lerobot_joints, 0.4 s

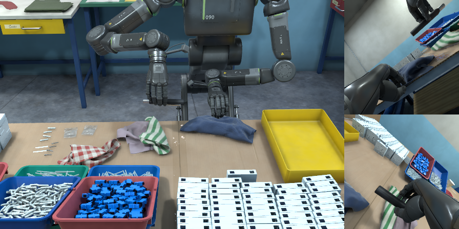R joints 28 58 -38 133 29 -80 57, 412 -242 141, 8 1 -100, 100 -1 8, 18, tips 16 26 125, 22 60 125, 5 60 125, -12 59 122, -28 57 109. L joints 26 13 -102 100 -59 -98 98, 317 -34 6, 70 0 -72, -72 0 -70, 0, tips 16 -45 122, 22 -57 126, 4 -56 124, -12 -53 122, -28 -55 109. Torso joints 297. Base. Camera 1562 -225 808, -85 1 -53, 2 100 -1
{"right_j1.pos": 27.7, "right_j2.pos": 57.8, "right_j3.pos": -38.0, "right_j4.pos": 132.7, "right_j5.pos": 28.6, "right_j6.pos": -79.6, "right_j7.pos": 56.5, "right_grip.pos": 19, "right_thumb_x.pos": 15.7, "right_thumb_y.pos": 26.4, "right_thumb_z.pos": 124.7, "right_index_x.pos": 21.6, "right_index_y.pos": 59.7, "right_index_z.pos": 125.4, "right_middle_x.pos": 4.6, "right_middle_y.pos": 59.9, "right_middle_z.pos": 125.3, "right_ring_x.pos": -12.0, "right_ring_y.pos": 58.9, "right_ring_z.pos": 121.8, "right_little_x.pos": -28.0, "right_little_y.pos": 56.6, "right_little_z.pos": 109.3, "left_j1.pos": 26.3, "left_j2.pos": 12.7, "left_j3.pos": -101.8, "left_j4.pos": 99.9, "left_j5.pos": -58.7, "left_j6.pos": -98.4, "left_j7.pos": 98.5, "left_grip.pos": 0, "left_thumb_x.pos": 15.8, "left_thumb_y.pos": -45.3, "left_thumb_z.pos": 122.3, "left_index_x.pos": 21.5, "left_index_y.pos": -57.4, "left_index_z.pos": 125.7, "left_middle_x.pos": 3.9, "left_middle_y.pos": -55.5, "left_middle_z.pos": 123.5, "left_ring_x.pos": -12.4, "left_ring_y.pos": -52.6, "left_ring_z.pos": 121.6, "left_little_x.pos": -27.8, "left_little_y.pos": -54.7, "left_little_z.pos": 108.9, "t1.pos": 297.0, "forward.pos": 0.0, "left.pos": 0.0, "turn_left.pos": 0.0}

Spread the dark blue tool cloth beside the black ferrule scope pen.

{"right_j1.pos": 27.7, "right_j2.pos": 57.9, "right_j3.pos": -37.9, "right_j4.pos": 132.7, "right_j5.pos": 28.6, "right_j6.pos": -79.6, "right_j7.pos": 56.5, "right_grip.pos": 4, "right_thumb_x.pos": 16.1, "right_thumb_y.pos": 41.2, "right_thumb_z.pos": 120.7, "right_index_x.pos": 20.6, "right_index_y.pos": 50.7, "right_index_z.pos": 122.2, "right_middle_x.pos": 4.9, "right_middle_y.pos": 57.1, "right_middle_z.pos": 123.9, "right_ring_x.pos": -12.4, "right_ring_y.pos": 56.6, "right_ring_z.pos": 121.0, "right_little_x.pos": -28.0, "right_little_y.pos": 56.6, "right_little_z.pos": 109.3, "left_j1.pos": 26.7, "left_j2.pos": 13.1, "left_j3.pos": -101.2, "left_j4.pos": 102.0, "left_j5.pos": -58.1, "left_j6.pos": -98.6, "left_j7.pos": 97.3, "left_grip.pos": 0, "left_thumb_x.pos": 17.2, "left_thumb_y.pos": -55.5, "left_thumb_z.pos": 118.1, "left_index_x.pos": 20.6, "left_index_y.pos": -47.0, "left_index_z.pos": 121.6, "left_middle_x.pos": 3.9, "left_middle_y.pos": -53.9, "left_middle_z.pos": 123.0, "left_ring_x.pos": -12.4, "left_ring_y.pos": -52.4, "left_ring_z.pos": 121.6, "left_little_x.pos": -27.7, "left_little_y.pos": -53.9, "left_little_z.pos": 108.9, "t1.pos": 297.0, "forward.pos": 0.0, "left.pos": 0.0, "turn_left.pos": 0.0}
